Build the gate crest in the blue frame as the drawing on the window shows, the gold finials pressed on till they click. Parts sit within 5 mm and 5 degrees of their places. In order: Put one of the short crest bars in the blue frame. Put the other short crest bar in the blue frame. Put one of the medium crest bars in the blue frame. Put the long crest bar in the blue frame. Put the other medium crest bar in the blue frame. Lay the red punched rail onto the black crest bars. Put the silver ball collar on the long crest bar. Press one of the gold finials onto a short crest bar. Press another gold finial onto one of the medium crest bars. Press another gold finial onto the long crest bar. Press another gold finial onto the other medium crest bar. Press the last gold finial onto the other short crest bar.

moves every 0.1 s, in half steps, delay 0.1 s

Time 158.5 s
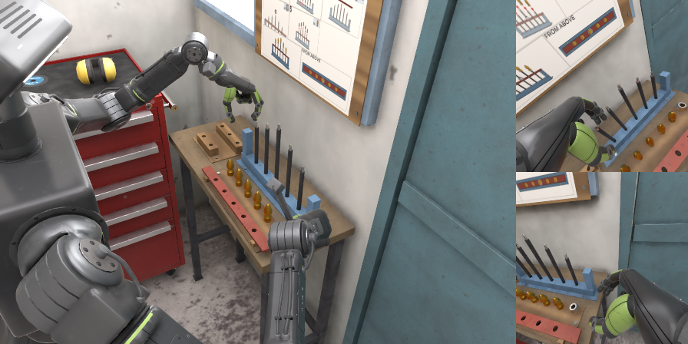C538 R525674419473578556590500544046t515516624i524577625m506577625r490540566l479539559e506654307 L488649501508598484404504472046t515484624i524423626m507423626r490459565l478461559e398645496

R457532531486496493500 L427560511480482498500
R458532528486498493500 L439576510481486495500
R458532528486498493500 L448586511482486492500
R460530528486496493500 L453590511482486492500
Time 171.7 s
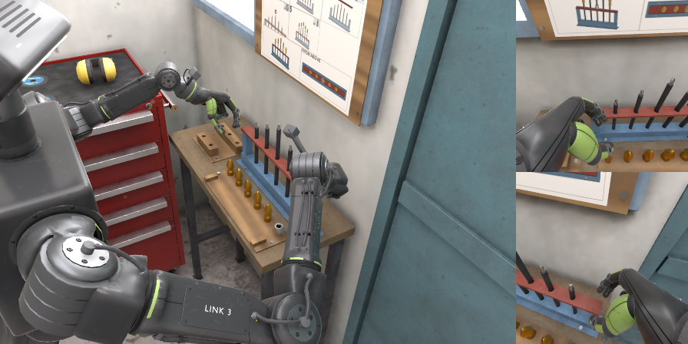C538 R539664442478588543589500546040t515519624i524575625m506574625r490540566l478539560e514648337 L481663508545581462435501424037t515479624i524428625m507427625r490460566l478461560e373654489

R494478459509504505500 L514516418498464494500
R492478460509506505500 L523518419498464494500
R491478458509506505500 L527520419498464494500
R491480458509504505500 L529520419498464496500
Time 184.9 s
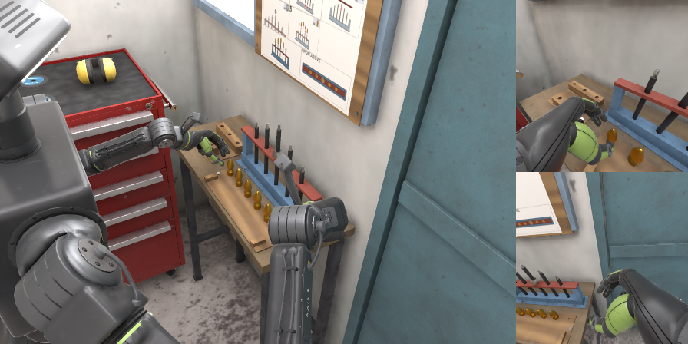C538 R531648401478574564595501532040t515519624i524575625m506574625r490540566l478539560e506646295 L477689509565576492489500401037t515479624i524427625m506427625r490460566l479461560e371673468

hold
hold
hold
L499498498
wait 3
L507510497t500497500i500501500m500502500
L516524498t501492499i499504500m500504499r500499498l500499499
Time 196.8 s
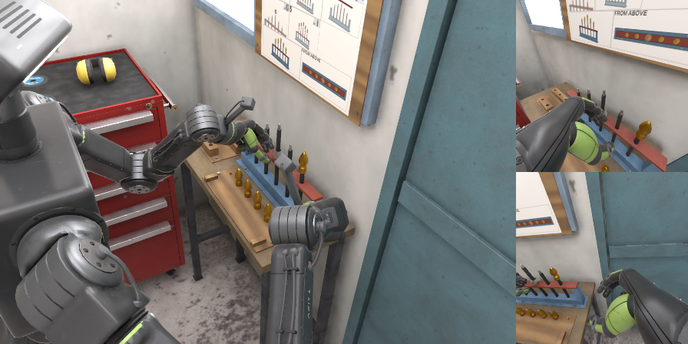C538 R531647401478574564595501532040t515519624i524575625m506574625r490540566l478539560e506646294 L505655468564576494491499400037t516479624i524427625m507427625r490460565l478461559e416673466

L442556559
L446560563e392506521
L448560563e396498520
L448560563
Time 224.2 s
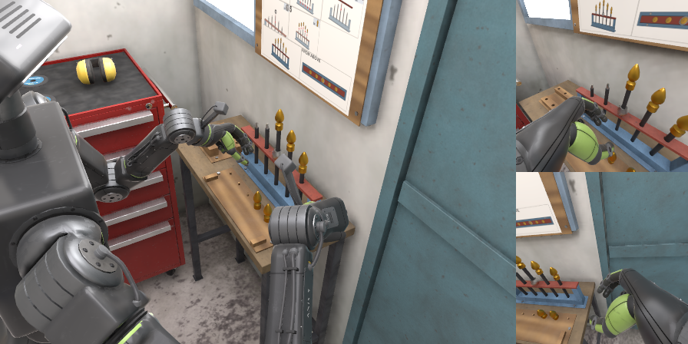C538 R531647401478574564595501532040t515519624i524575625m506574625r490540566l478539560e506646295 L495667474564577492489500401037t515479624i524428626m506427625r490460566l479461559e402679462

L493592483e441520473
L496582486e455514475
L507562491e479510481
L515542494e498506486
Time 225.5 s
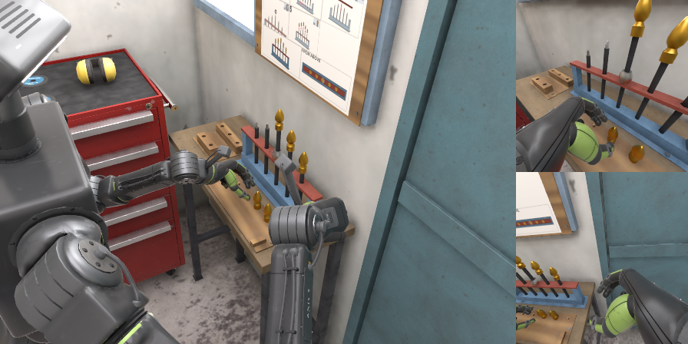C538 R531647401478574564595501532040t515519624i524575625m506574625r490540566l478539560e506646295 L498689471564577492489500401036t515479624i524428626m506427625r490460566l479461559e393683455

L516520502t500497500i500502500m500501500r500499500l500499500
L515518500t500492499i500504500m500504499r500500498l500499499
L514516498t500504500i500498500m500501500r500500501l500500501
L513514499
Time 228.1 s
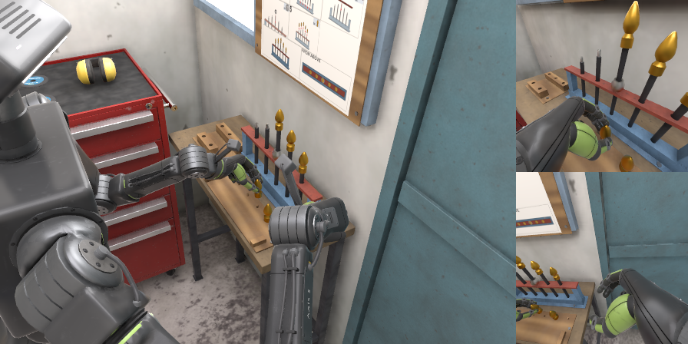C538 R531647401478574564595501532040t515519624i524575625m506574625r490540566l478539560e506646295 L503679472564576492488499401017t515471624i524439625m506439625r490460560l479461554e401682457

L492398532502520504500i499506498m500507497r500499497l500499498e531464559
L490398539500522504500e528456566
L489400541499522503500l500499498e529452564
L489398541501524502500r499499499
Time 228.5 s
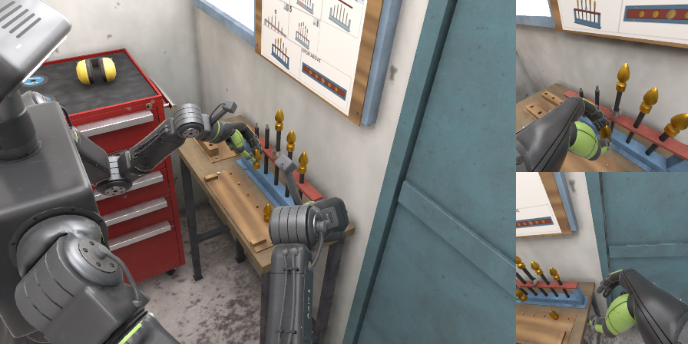C538 R531647401478574564595501532040t515519624i524575625m506574625r490540566l478539560e506646295 L501657479561578482473499404017t515471624i524439625m506439625r490459557l479460552e408673470

L492402542502524504500l500499499
L503412549502520504500r500499499
L514430555501516502500
L529456559
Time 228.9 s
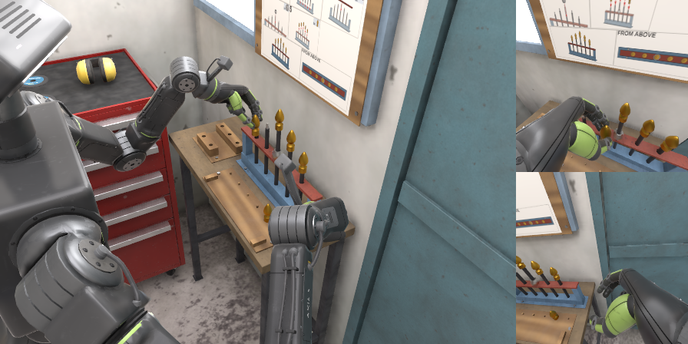C538 R531647401478574564595501532040t515519624i524575625m506574625r490540566l478539560e506646295 L502639489555579474458499409017t515471624i524439625m506439625r490458556l478459551e415661481

L538482560r499499499l500499500
L532500545t501485496i498507498
L520508528t501483495i498508498m499508496
L509512511t501481494i498509497m499509496
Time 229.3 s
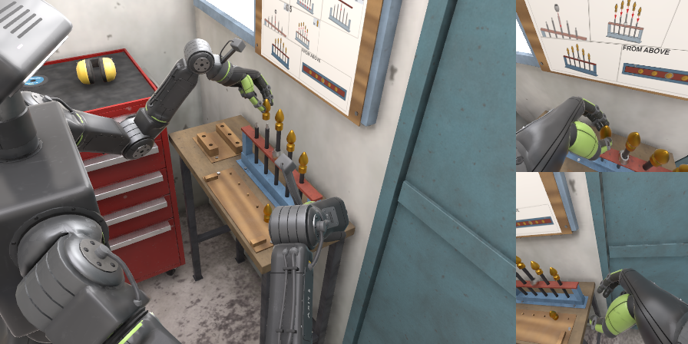C538 R531647401478574564595501532040t515519624i524575625m506574625r490540566l478539560e506646294 L509638500555579473457499410016t515471624i523439625m506439625r489457556l478458551e419656483

L502512504t501486496i499506498m500507497
L497508499
hold
hold
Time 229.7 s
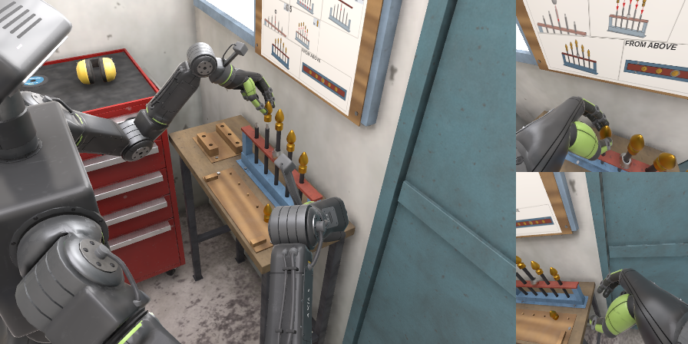C538 R531647401478574564595501532040t515519624i524575625m506574625r490540566l478539560e506646294 L509640500555579474458499409017t515471624i523439625m507439625r489457556l478458551e418657482

hold
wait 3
L497506499
L497514497
L497516497
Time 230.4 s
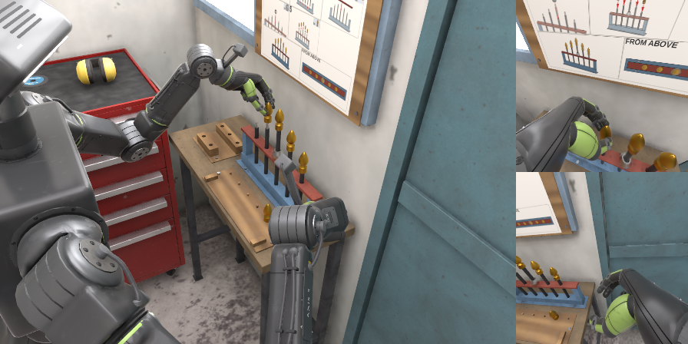C538 R531647401478574564595501532040t515519624i524575625m506574625r490540566l478539560e506646294 L509642500555579474458499409017t515471624i523439625m507439625r489457556l478458551e418659482

L499514498
hold
hold
L497498499
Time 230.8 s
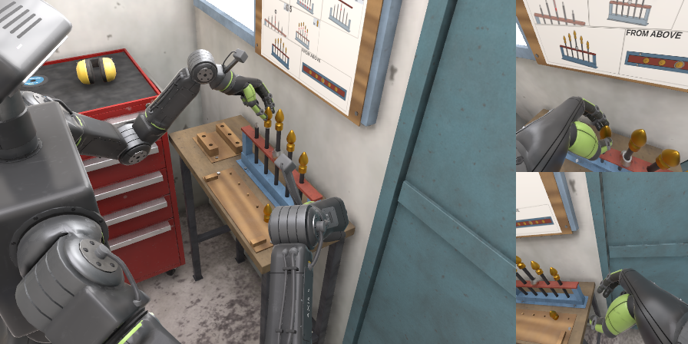C538 R531647401478574564595501532040t515519624i524575625m506574625r490540566l478539560e506646294 L509644499555579474458499409017t515471624i523439625m507439625r489457556l478458551e417660481

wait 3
L498506501t501479493i499509497m499510495
L496514502t501477492i499510496m499511495
L496516502
L497516499
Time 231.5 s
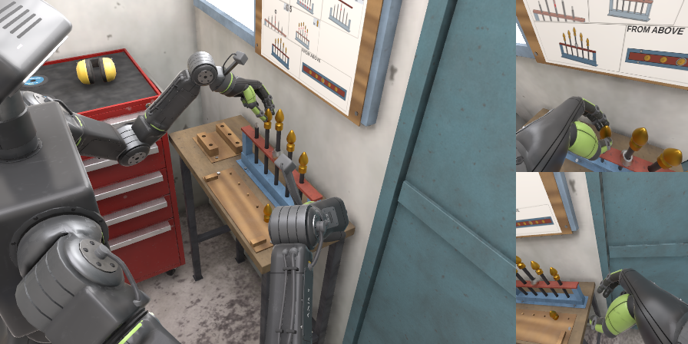C538 R531647401478574564595501532040t515519624i524575625m506574625r490540566l478539560e506646294 L509646500555579474458500409016t515470624i524440625m506440625r489457556l478458551e416661481

L497524499t501475491i498512496m499513494
L497528499t501472489i497513495m499514493
L500528500t501469488i497515495m499515493
Li496516494
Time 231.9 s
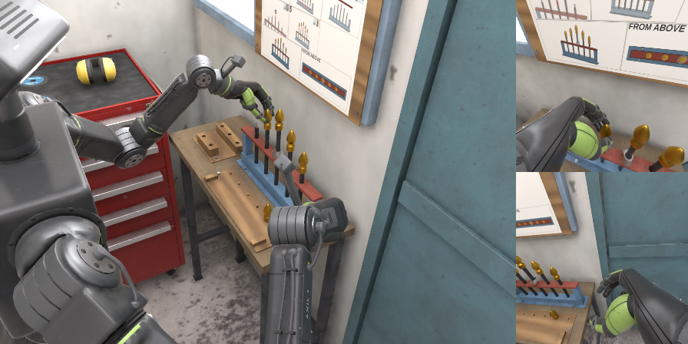C538 R531647401478574564595501532040t515519624i524575625m506574625r490540566l478539560e506646295 L509647500557578474458501409015t518469624i525439625m506440624r489457556l478458551e414662480

Lt501469487i496516494m500513494
hold
hold
L500510500
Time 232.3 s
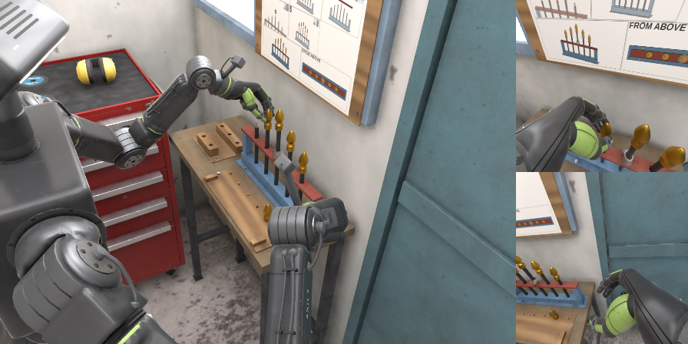C538 R531647401478574564595501532040t515519624i524575625m506574625r490540566l478539560e506646295 L509647500557578474458501409014t519469624i524437625m506441624r489457556l478458551e414662480

L500496500
L502484499
L499476498
L497476497t499473489i498515495m499512495
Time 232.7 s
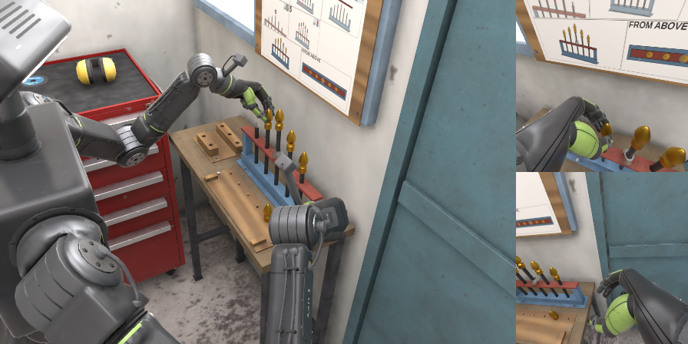C538 R531648401478574563595501532040t515519624i524575625m506574625r490540566l478539560e506646295 L509646500555579473458499409014t519468624i524437625m506441624r489457556l478458551e416660481

Lt499470487i497517494m499513494
Lt499473489i497515494m500512494
Lt500472488i497516494m500513494
Lt501470487i498517493
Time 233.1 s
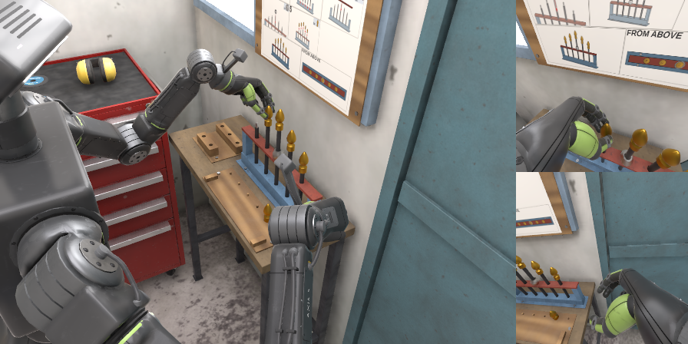C538 R531647401478574564595501532040t515519624i524575625m506574625r490540566l478539560e506646294 L509644500555579474458499409014t518468624i524437625m505441624r489457556l478458551e417660481

Li497517494
Li497517494
hold
hold
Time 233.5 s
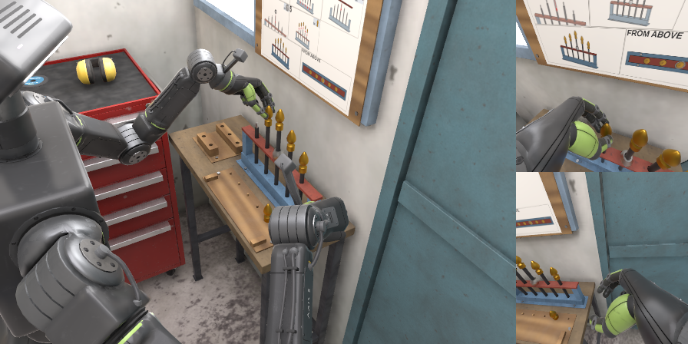C538 R531647401478574564595501532040t515519624i524575625m506574625r490540566l478539560e506646294 L509644500555579474458499409014t518468624i524437626m504441624r489457556l478458551e417660481

L497502499
L497510499
L497514499t500477491i497513495m501510495r500499500l500500499
L497512499t500480493i498512496m501509496
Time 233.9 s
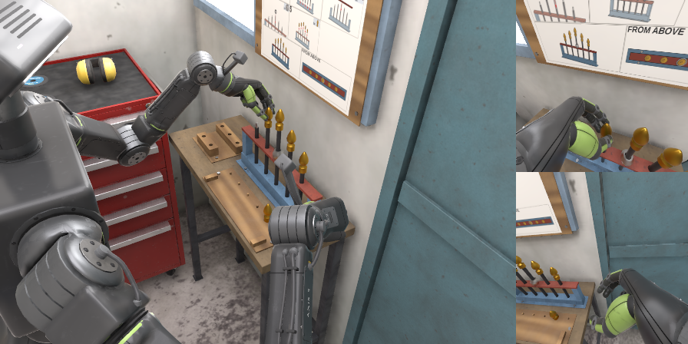C538 R531647401478574564595501532040t515519624i524575625m506574625r490540566l478539560e506646294 L509646500555579474458499409014t518468624i524437626m505441624r489457556l478458551e416661481

Lt500476491i497514495m501510495
Lt500473489i497516494m501512494l501500500
Lt501470487i497517493m500513493
hold
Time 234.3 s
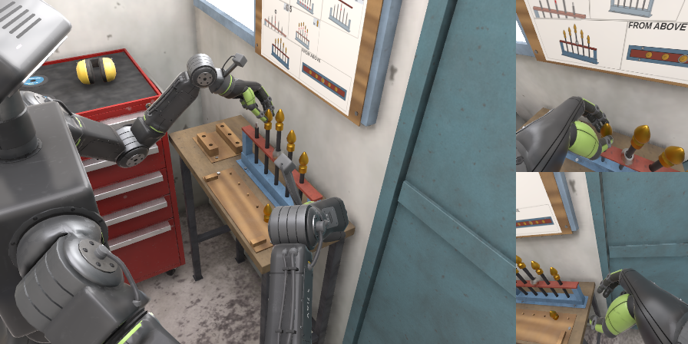C538 R531647401478574564595501532040t515519624i524575625m506574625r490540566l478539560e506646294 L509647500555579474458499409014t518469624i524438625m505441624r490457556l478458550e415661480

L498502501t500477491i498513495m500510495
L497500499t500492498i499504499m501503499
Lt500501500i499499500m501499500
L498498501t500503500i499497500m500497500
L496498502t499505500i499495500m500495500
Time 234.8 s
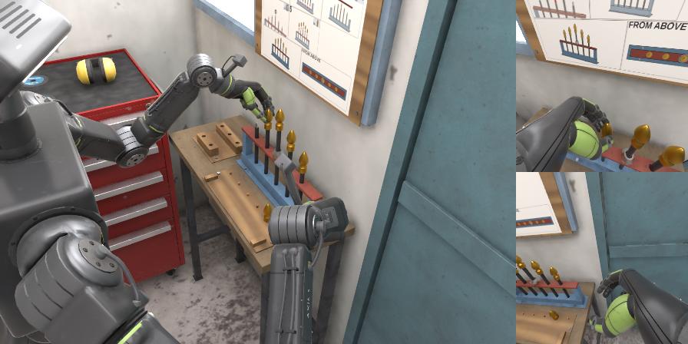C538 R531647401478574564595501532040t515519624i524575625m506574625r490540566l478539560e506646295 L509647500555579474458499409018t519471624i524436626m506440624r490457556l478458550e415661481

Lt497510500i500490500m500486501r500502503l500502504
L497496499t497508500i500492500r500501503l501503504
Li500496500m500493501r500501505l500501504
Lt498501500r500501503l500500502
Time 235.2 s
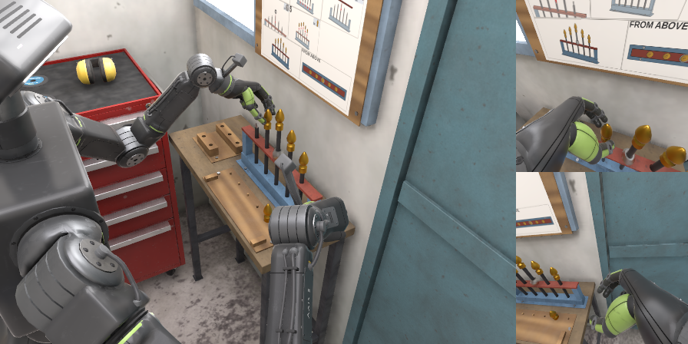C538 R531647401478574564595501532040t515519624i524575625m506574625r490540566l478539560e506646294 L509647500555579474458499409038t517479624i524426626m506427625r490458559l478460554e415661481

L496494500r501503504l500500502
L487480505r500502504
L475466508r500500504l501500502
L463472494499492498500r500500502
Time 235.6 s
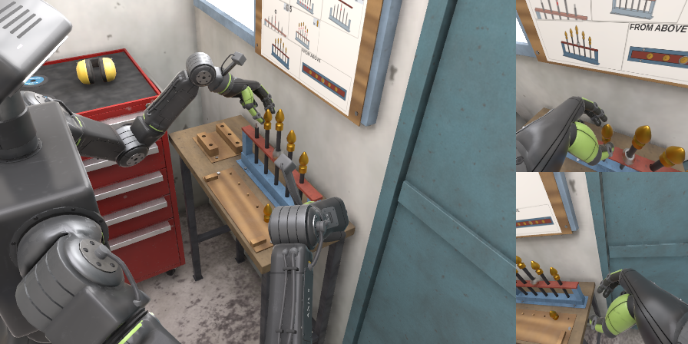C538 R531647401478574564595501532040t515519624i524575625m506574625r490540566l478539560e506646294 L507644501555579474458499409038t515480624i524427626m506427625r490460564l478460556e415660482

L458488472499484498500r500500502l500500502e481512497
L461510449499476498500r500500501e482528482
L463528433498468496500e485540465
L470542428498468496500l501500501e490546454
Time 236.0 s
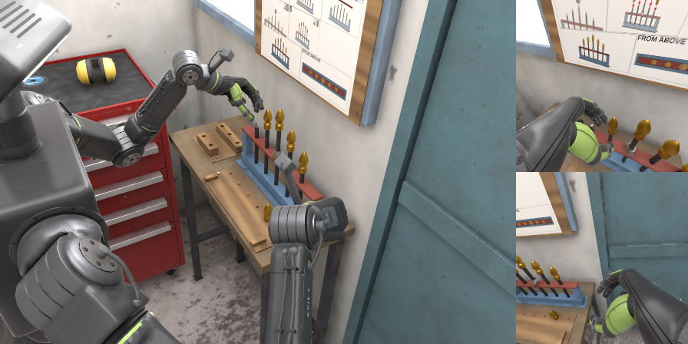C538 R531647401478574564595501532040t515519624i524575625m506574625r490540566l478539560e506646294 L499643494560578482471500404038t515480624i524427626m506427625r490460566l478460558e411665478

L479550429498472496500e491544452
L491562430499482498500e485542452
L499570435l500501501e475540454
L505576439500500500500e471536456
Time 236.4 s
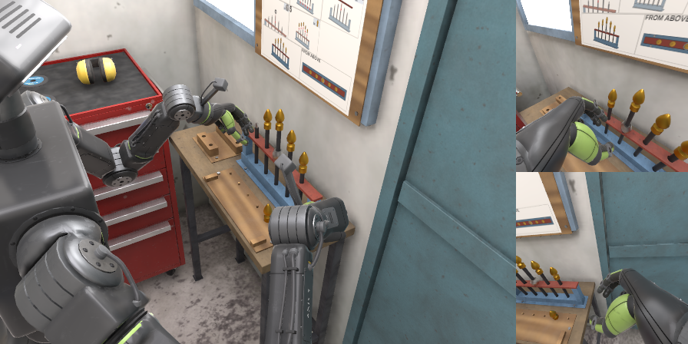C538 R531647401478574564595501532040t515519624i524575625m506574625r490540566l478539560e506646294 L496658478564576492489500401038t515480624i524427626m506427625r490460566l479461559e407675468

L510580442e471534456
L513582443e475530456
L513578443e478526457
L513572449e481520460
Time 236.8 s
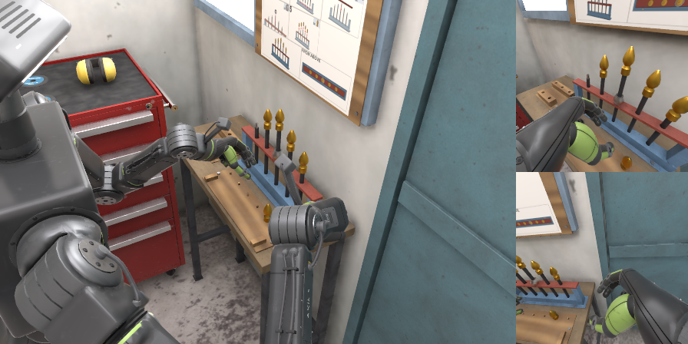C538 R531647401478574564595501532040t515519624i524575625m506574625r490540566l478539560e506646295 L498674466564577492488500401038t515480624i524427626m506427625r490460566l479461560e401681458

L515564459e486516467
L517552473
L519536488
L511518495
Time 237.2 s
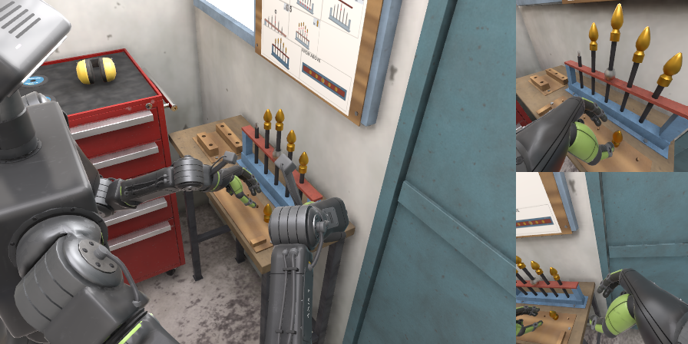C538 R531647401478574564595501532040t515519624i524575625m506574625r490540566l478539560e506646295 L502687459564577492488500401038t515480624i524427626m506427625r490460566l479461560e400684452

L502504499
hold
hold
hold
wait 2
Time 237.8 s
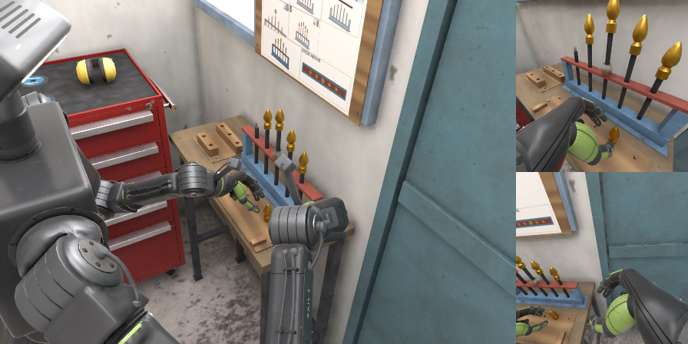C538 R531647401478574564595501532040t515519624i524575625m506574625r490540566l478539560e506646295 L504688458564577492488500401038t515480624i524427626m506427625r490460566l479461560e400684452

L509506501t500497500i500503500m500502500
L520514500t501490499i500506499m500505499r500500498l500499498
L522516500t500496499i500503499m500502499r500500499l500500499
L517516499t500501500i500499500m501500500r500500501l501500500
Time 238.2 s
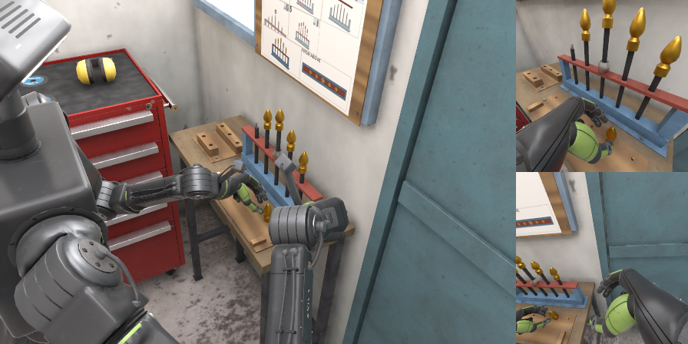C538 R531647401478574564595501532040t515519624i524575625m506574625r490540566l478539560e506646295 L507691458564577492488500401027t516473624i524431625m506431625r490460565l478461559e403684451

L514516498r500500501
L513514499l500500501
L506508500
hold
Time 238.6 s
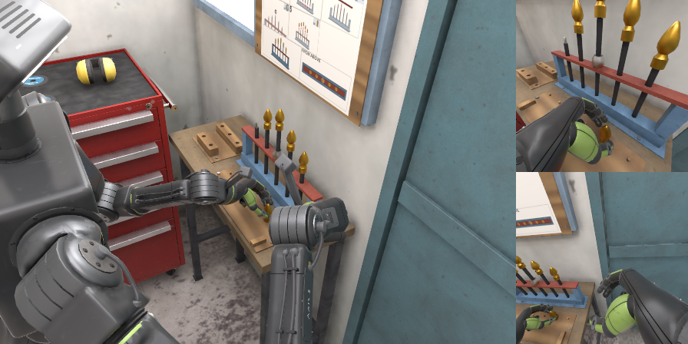C538 R531647401478574564595501532040t515519624i524575625m506574625r490540566l478539560e506646295 L510694458564577492488500401033t515477624i524429625m507429625r490460566l479461560e404684450

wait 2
Lt500496500i500505500m500505500
hold
Lt500496500i500505500m500505500
Lt500497500i500505500m500505500
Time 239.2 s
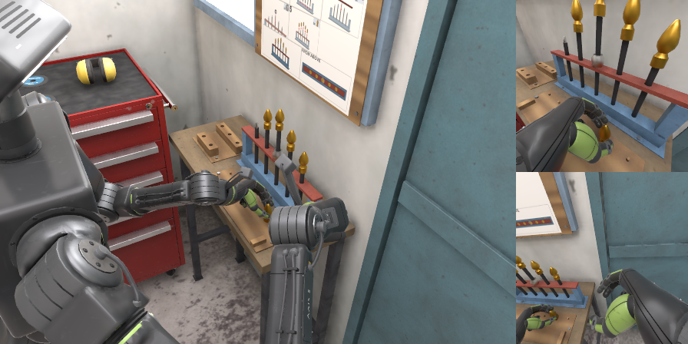C538 R531647401478574564595501532040t515519624i524575625m506574625r490540566l478539560e506646295 L510694458564577492488500401025t515474624i524433625m507434625r490460566l478461560e404684450

Lt500497500i500505500m500505500
Lt500497500i500505500m500505500
Lt499501500i500506500m499500500
Lt499500500i500502500m499501500
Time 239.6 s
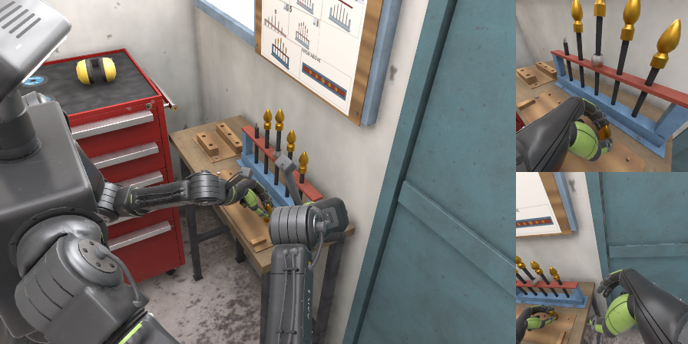C538 R531647401478574564595501532040t515519624i524575625m506574625r490540566l478539560e506646295 L510694458564577492488500401019t515473624i524439626m507438626r490460566l478461560e404684450

Lt500491498i499503499m499504498r500500499l501500499
Lt501484496i499505498m500508497r500500497l501500497
L498484501t501487497i499505498m500506498
L498456501t501486496i499506497m500507497r500500497l501500497e516494508
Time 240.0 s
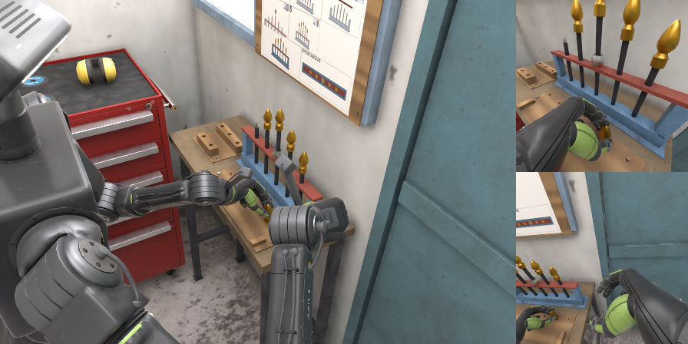C538 R531647401478574564595501532040t515519624i524575625m506574625r490540566l478539560e506646295 L510694458564577492488500401017t515471624i524440626m506439625r490460564l479461558e405684450

L496430506i499506498r500500497l501500497e526490515
L493418514r500500497e528486521
L484416530500506500500r500500497l500500498e519482535
L475422556500512500500r500500497l500500498e501476554
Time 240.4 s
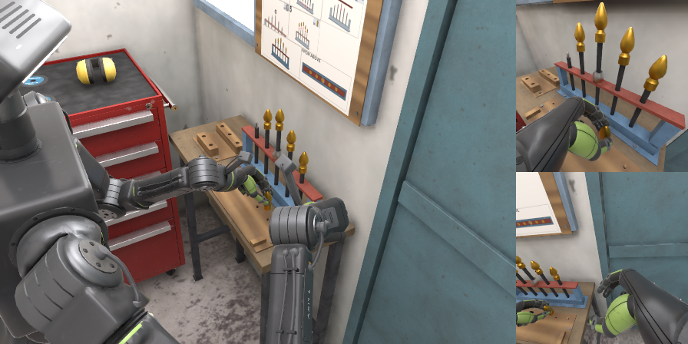C538 R531647401478574564595501532040t515519624i524575625m506574625r490540566l478539560e506646295 L509679460564576492488499401017t515471624i524440625m506439625r490460561l479461555e409681455

L468430574501516502500e485472567
L464432580501518502500r500499498l500499498
L462434581501520502500
L464432580501518502500
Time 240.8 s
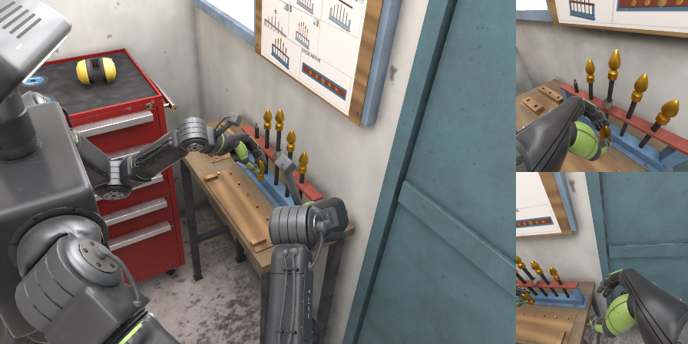C538 R531647401478574564595501532040t515519624i524575625m506574625r490540566l478539560e506646295 L501662478561577483473500404017t515471624i524440625m506439625r491460558l479460552e405674470

L464434580501518502500r499499499l500499499
L466436579501518502500
L473440581501516502500
L488450581501514502500t502487496r500498499l500499500
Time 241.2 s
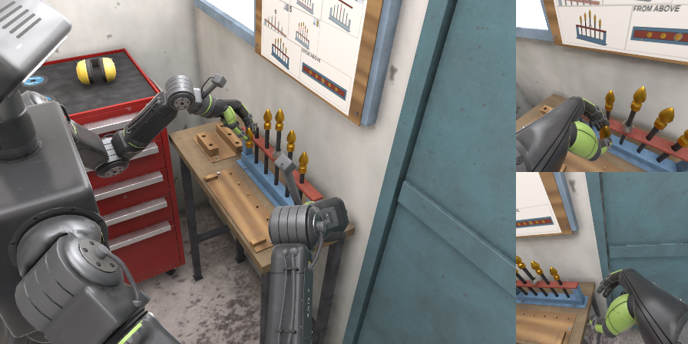C538 R531647401478574564595501532040t515519624i524575625m506574625r490540566l478539560e506646295 L495650493557578476462500407017t515471624i524440625m506439625r490459557l478459551e401664482

L509464579501510502500
L529482570
L536496554t501486496
L527504534t501484495i498508497m500508497
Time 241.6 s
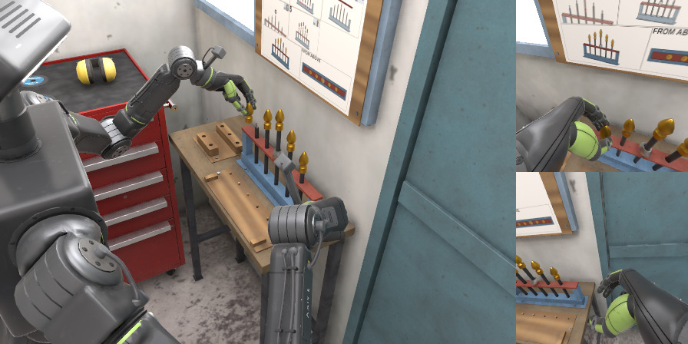C538 R531647401478574564595501532040t515519624i524575625m506574625r490540566l478539560e506646295 L499644509555579473456499410017t516471624i524440625m506439625r490457556l478458551e405657487

L514508518t501482495i498509497
L505512507t501481494m499509496
L500512500m499509496
hold
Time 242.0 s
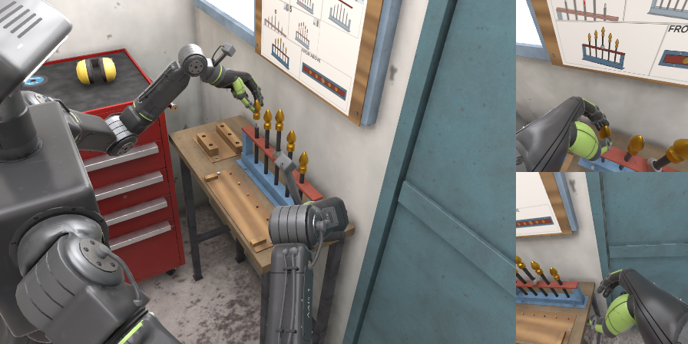C538 R531647401478574564595501532040t515519624i524575625m506574625r490540566l478539560e506646294 L502647513555579473456499410016t516470624i523440625m506439625r490457556l478458551e406658487

hold
hold
hold
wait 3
L499504498
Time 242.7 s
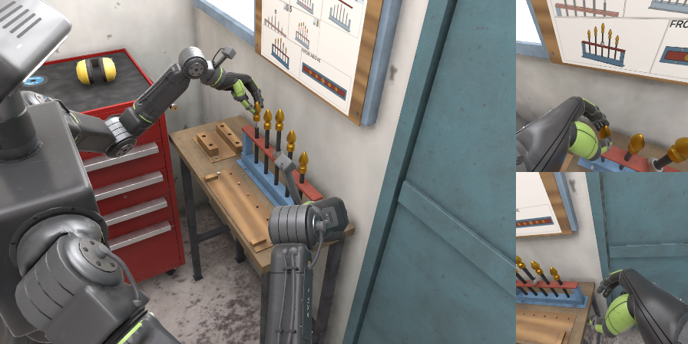C538 R531647401478574564595501532040t515519624i524575625m506574625r490540566l478539560e506646294 L502647513555579473457500410016t516470624i523440625m506439625r490457556l478458551e406658487

L499512498
L499516498
L497514499
L497508499
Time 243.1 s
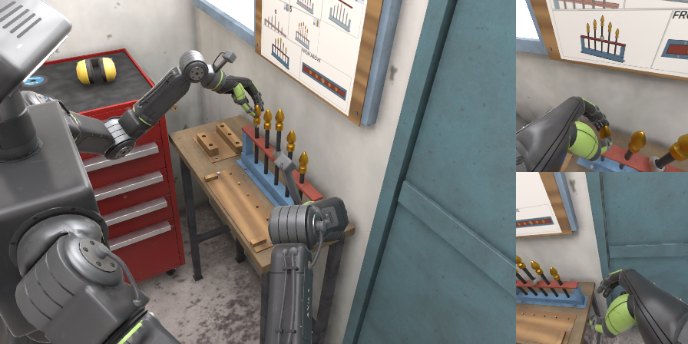C538 R531647401478574564595501532040t515519624i524575625m506574625r490540566l478539560e506646294 L502651513555579473457500410016t516470624i523440625m506439625r490457556l478458551e405659486

hold
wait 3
L499504498t502473489i498513495m500513494
L498514496t503470488i498515494m500514494
L498518496t503469487i497516494m499515493
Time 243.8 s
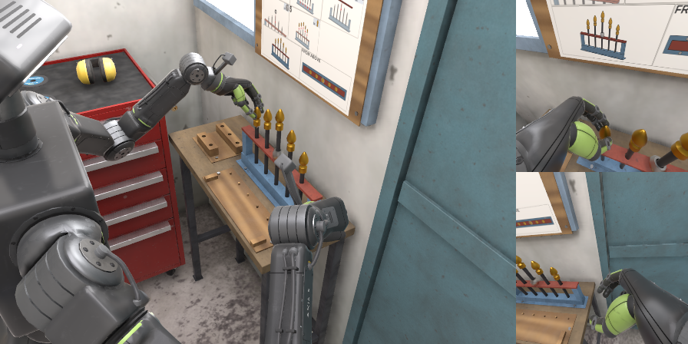C538 R531647401478574564595501532040t515519624i524575625m506574625r490540566l478539560e506646294 L502653513555579473457500410015t516470624i524440625m506439625r490457556l478458551e404660485

L497516499m499516493
L497522499i497516494
L499528498
L499528498
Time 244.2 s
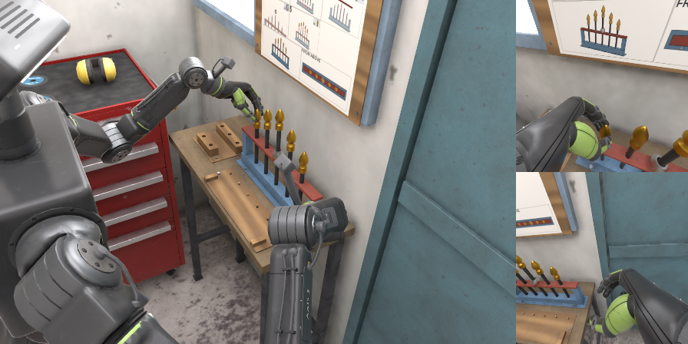C538 R531647401478574564595501532040t515519624i524575625m506574625r490540566l478539560e506646295 L502654513557578474457501410015t518469624i524439625m507439625r490457556l478458551e404661484

L499526498
hold
hold
L499512498
L499498498
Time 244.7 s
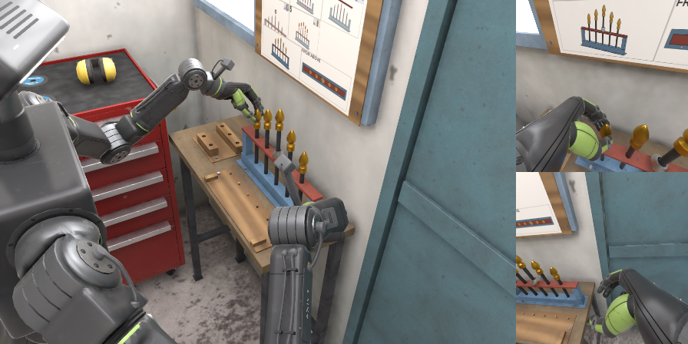C538 R531647401478574564595501532040t515519624i524575625m506574625r490540566l478539560e506646295 L502654513556578474457501410015t518469624i525439626m507439625r490457556l478458551e404661484

L502486499
L499476498
L497476497t502472489i497514494m499514493
Lt503469487i497516494m499516492
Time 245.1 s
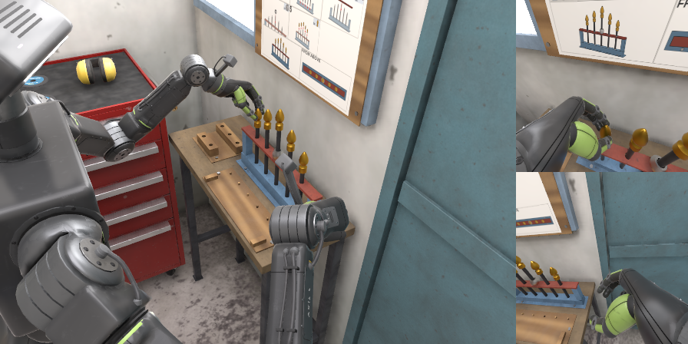C538 R531647401478574563595501532040t515519624i524575625m506574625r490540566l478539560e506646295 L502651513555579473457499410015t517469624i524440625m507439625r490457556l478458551e405660485

hold
hold
hold
L499502498
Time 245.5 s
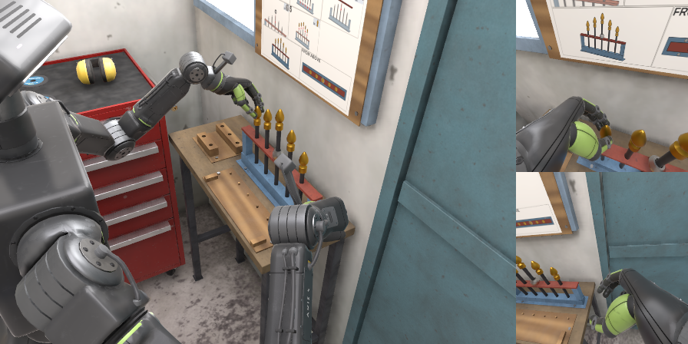C538 R531647401478574564595501532040t515519624i524575625m506574625r490540566l478539560e506646294 L502651513555579473457500410015t517469624i525440626m508439625r490457556l478458551e405660485

L499510498e492502501
L497514499
L497512499
hold
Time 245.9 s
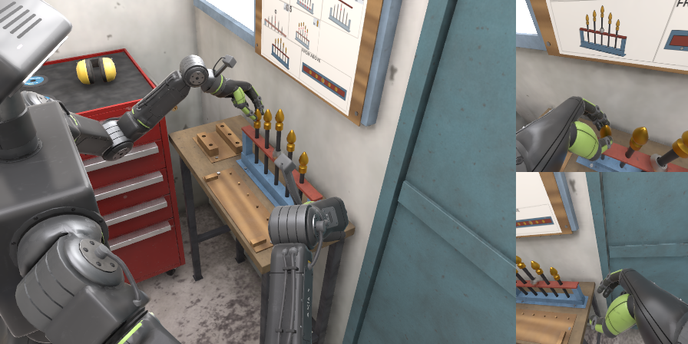C538 R531647401478574564595501532040t515519624i524575625m506574625r490540566l478539560e506646295 L502654513555579473457500410015t517469624i525440626m508439625r490457556l478458551e404660485

hold
L499500498t502476492i497512496m498512495
Lt501492498i499504499m499504499
Lt500501500i500499500m500499500
Lt500503500i500497500m501497500
